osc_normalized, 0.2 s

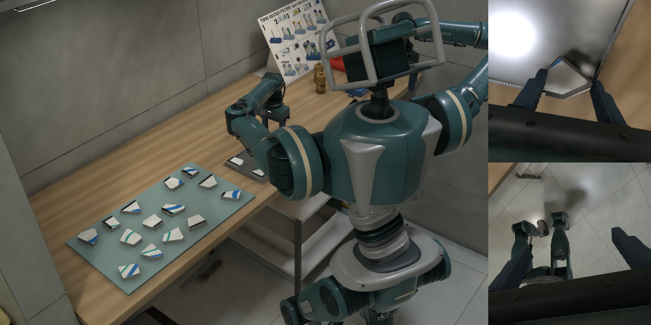R 293 -253 265, 0 0 -100, 0 -100 0, 110. L 578 28 24, -1 0 -100, 87 50 0, 61. Base. Camera -832 646 1033, 76 -27 -59, -37 -93 -6

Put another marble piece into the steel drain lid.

[0.000, 0.000, 0.000, 0.000, 0.000, 0.000, -1.00, 0.002, -0.002, 0.000, 0.000, 0.000, 0.000, -0.31, 0.000, 0.000, 0.000]
